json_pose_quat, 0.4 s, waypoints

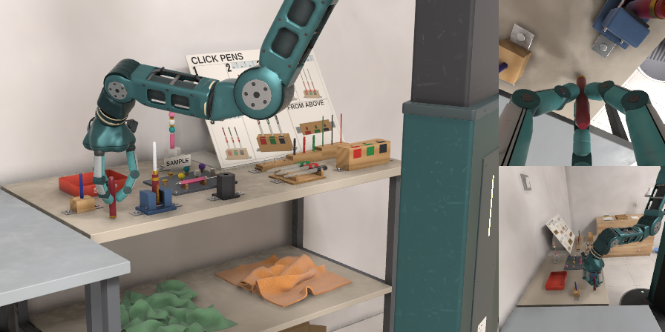R 540 78 51, -1 0 -100, -95 32 1, 8, tips 0 -12 152, 11 6 152, -11 6 152. Base. Camera -514 1266 504, 51 -82 -24, -85 -53 0
{"arm": {"position": [0.540, 0.078, 0.051], "rotation": [0.005, 0.584, -0.812, -0.004], "gripper": 0.008, "thumb": [0.000, -0.012, 0.152], "index": [0.011, 0.006, 0.152], "middle": [-0.011, 0.006, 0.152]}, "base": [0.000, 0.000, 0.000]}

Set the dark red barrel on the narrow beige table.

{"arm": {"position": [0.540, 0.078, 0.044], "rotation": [0.005, 0.584, -0.812, -0.009], "gripper": 0.000, "thumb": [0.000, -0.002, 0.146], "index": [0.000, -0.003, 0.145], "middle": [0.000, -0.004, 0.145]}}
